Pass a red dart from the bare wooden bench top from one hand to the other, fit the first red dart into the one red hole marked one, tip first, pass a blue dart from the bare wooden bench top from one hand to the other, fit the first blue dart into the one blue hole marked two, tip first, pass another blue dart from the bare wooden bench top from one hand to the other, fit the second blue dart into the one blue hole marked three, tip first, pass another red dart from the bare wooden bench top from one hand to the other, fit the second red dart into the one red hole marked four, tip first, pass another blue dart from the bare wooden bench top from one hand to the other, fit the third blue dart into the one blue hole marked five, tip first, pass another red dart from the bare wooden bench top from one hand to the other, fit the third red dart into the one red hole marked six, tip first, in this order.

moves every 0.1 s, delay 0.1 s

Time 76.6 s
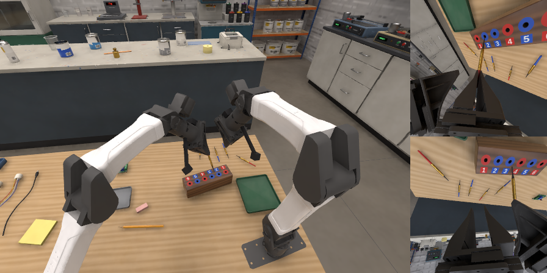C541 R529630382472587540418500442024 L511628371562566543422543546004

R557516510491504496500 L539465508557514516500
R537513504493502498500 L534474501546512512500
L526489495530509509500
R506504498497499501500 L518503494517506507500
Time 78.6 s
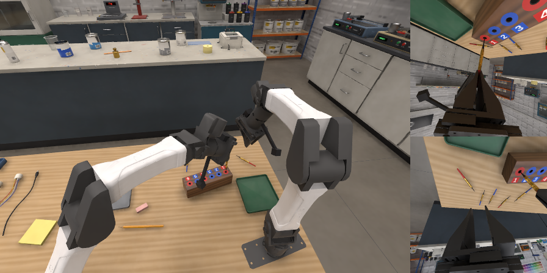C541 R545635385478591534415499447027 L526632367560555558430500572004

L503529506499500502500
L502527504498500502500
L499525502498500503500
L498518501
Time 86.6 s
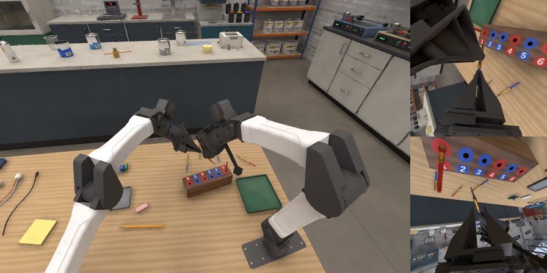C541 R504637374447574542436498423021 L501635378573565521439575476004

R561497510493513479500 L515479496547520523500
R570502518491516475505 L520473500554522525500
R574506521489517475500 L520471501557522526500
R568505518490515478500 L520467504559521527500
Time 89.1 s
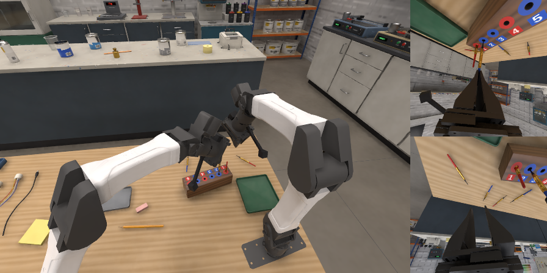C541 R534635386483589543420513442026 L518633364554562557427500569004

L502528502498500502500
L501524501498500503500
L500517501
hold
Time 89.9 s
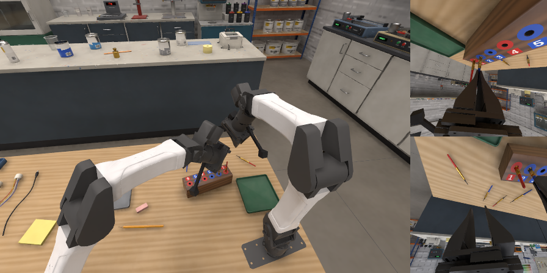C541 R534635386483589543420513442026 L519642364552566554427501569013

R496502505499510502500 L495492495499500501500
R488508515496521504500 L490484490498501503500
R477515527494531506500 L484475484498502504504
R465525539492538507500 L474463480501507508500
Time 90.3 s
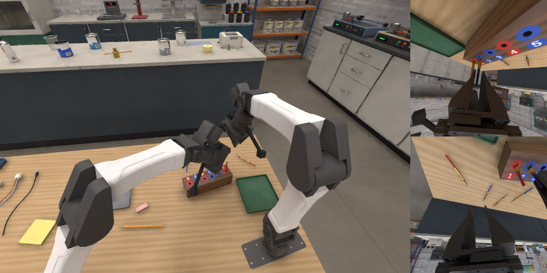C541 R532636388485589542416510448026 L518640363552566554428501569018

R457534547492540508500 L464454476505513511508
R457539547494535507500 L456446474509518514500
R462541541497526505500 L451444473511521516503
R475535527499517503500 L457450476510518513500
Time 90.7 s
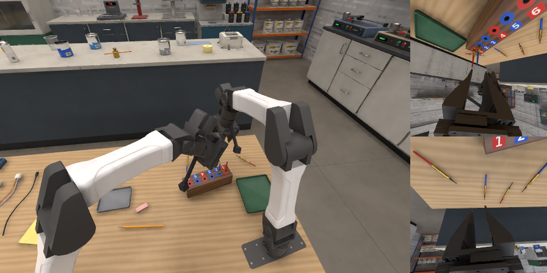C541 R519646401492592538403501475026 L509624358552566554434492574029

R487527515499509501500 L467463480508513509500
R496516507500505500500 L479481486
L488493490
hold
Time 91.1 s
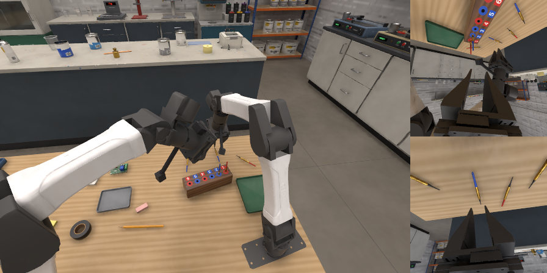C541 R515654405494593536401500484026 L500612353554565554444480580029

R500502503
hold
hold
R499507508502500500500
R498513514504500501500
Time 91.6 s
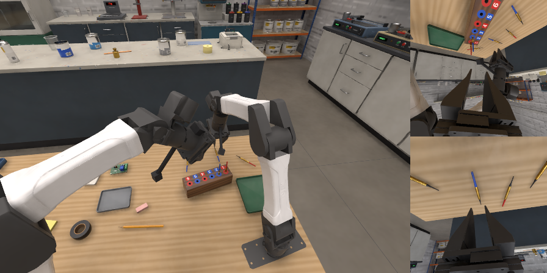C541 R515654405494593536401500485026 L499612353553566553445479581029

R497524515503499501500
R497530514
R497531512502498501500
R497528510501498500500
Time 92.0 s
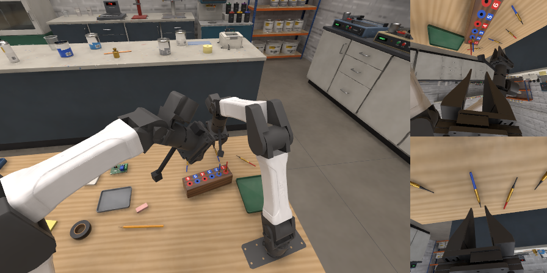C541 R515661407494593536401500485026 L499612353553566553445479581029

R498522507501499500500
R499517503500499500500
R500512501
hold
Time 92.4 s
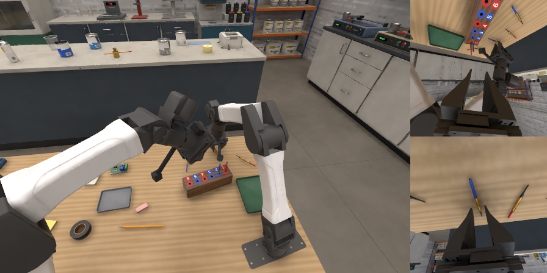C541 R515668408495593536401500484025 L499612353553566553445479581029

R499506501500499500474
hold
hold
hold
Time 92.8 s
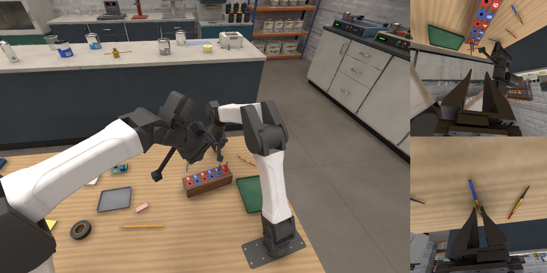C541 R515668408494593536401500484006 L499612353553566553445479581029

hold
hold
R502494495498500499500 L498496506509508505500
R502483489496500499500 L497493514519516510500
R498468483494501502500 L495494521529526518500
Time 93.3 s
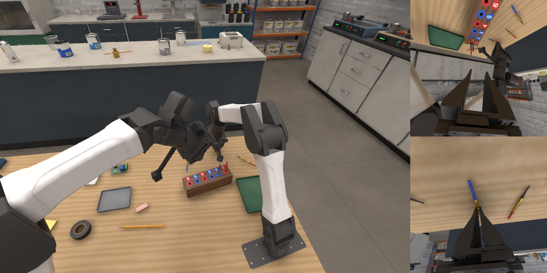C541 R514668408494593536401500484005 L499612353553566553445479581029

R492456476491503507500 L493496526538534524500
R477454466484507518500 L492498526543539529500
R463458453476511529500 L491500523545541533500
R454465438467515536500 L493499520546542534500
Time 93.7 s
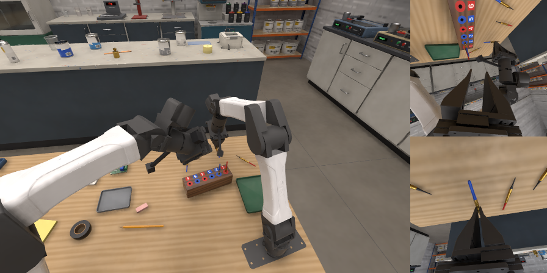C541 R513657406490594534401495485005 L496615357554563556472451583029

R449467427460517540500 L495499517545541534500
R451464426457518539500 L497502513540536530500
R457461431458518536500 L500506510532529524500
R467463447466514528500 L503510507521520516500
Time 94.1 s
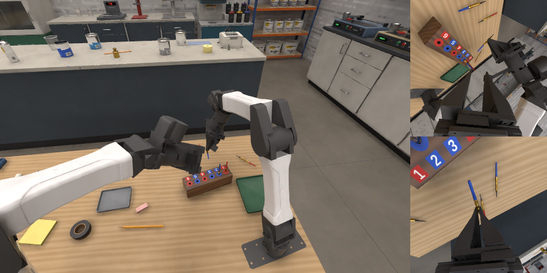C541 R500648388460591507409460507005 L491620360554561558525423558029

R478470463476510519500 L505511506512512509500
R486479479485506512500 L505507505
L505503505504503501500
hold
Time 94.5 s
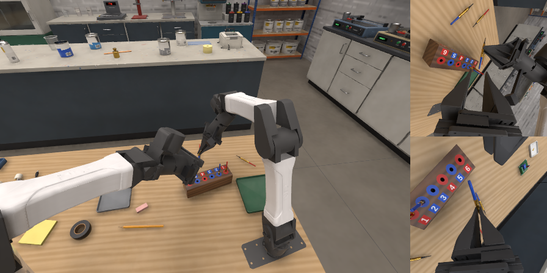C541 R494641378444582492419447526005 L491625361554561558540420545029

R498495496
L503499502501501500500
hold
hold
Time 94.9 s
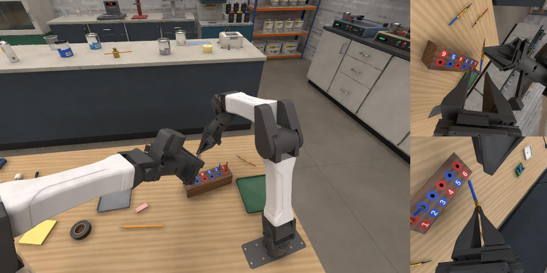C541 R493640377443581491420447527005 L492625361554560558541420545029

L508500509501501498500
L514504516502501497500
L520510519501501497500
L522515519501502498500
L518513514
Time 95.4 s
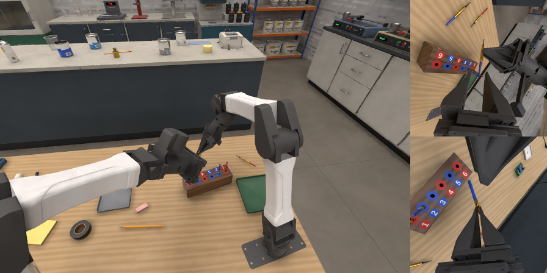C541 R493640377443581491420447527005 L494627364555560558540420545029

L512509509500501499500
hold
hold
L504498502
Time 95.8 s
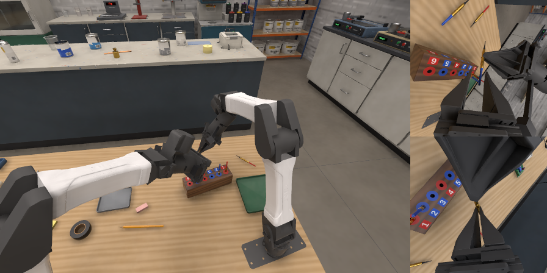C541 R493640377443581491420447527005 L498631367555560558541420545029

L503499502500501499471
hold
hold
L503500500500501499500
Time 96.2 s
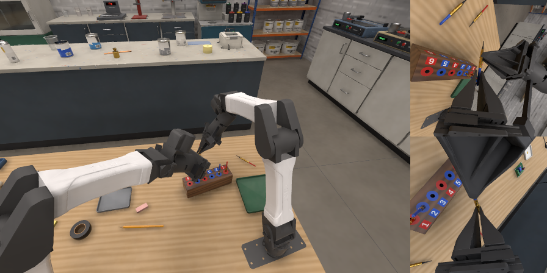C541 R494640377443581491420447528005 L498630368555560558540420544004

hold
hold
R499497497498501501515
hold
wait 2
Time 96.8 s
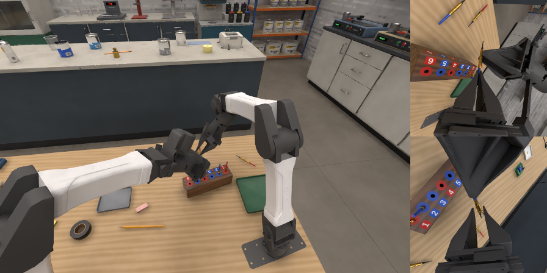C541 R494640377443581490420447528020 L498630368556560558540420544004

R500496497499500501500 L501501500500500499500
R507492496499498500500 L499504498497497498500
R518487495501496498500 L497507496492493496500
R537481496507495494500 L496508495485485490500
R555478495513495490505 L496509494477476484500
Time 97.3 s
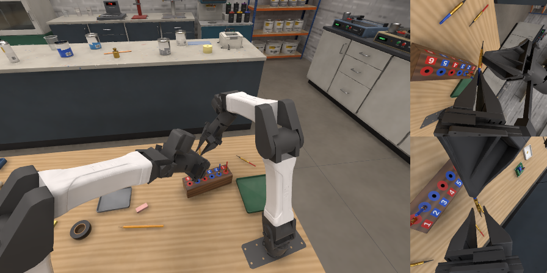C541 R495639377443581490420447528020 L498631368555560558539420546004

R571478490518496486500 L499507493471468477500
R577482484520497484504 L501505491467463473500
R568488480516499486500 L503503489465460470500
R552493481511500489500 L505501487464459469500
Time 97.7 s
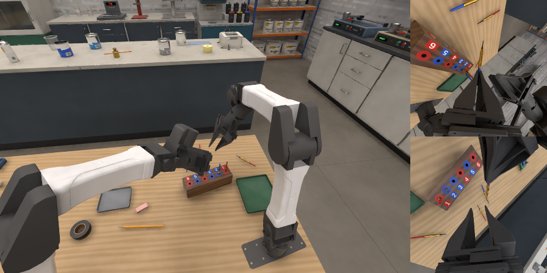C541 R511631377449586503416449520026 L499630367554561557513426566004

R532498486506500493500 L508500485464459469500
L510498484464459469500
L512496482464458469500
R504501498501499498500 L513495482464459469500
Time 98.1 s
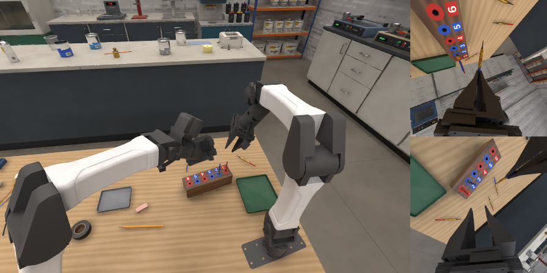C541 R524629372456589512412455516026 L503627365553562558463456582004

L514494484468463473500
L514496488473469477500
L512502491
L510509493487488493500
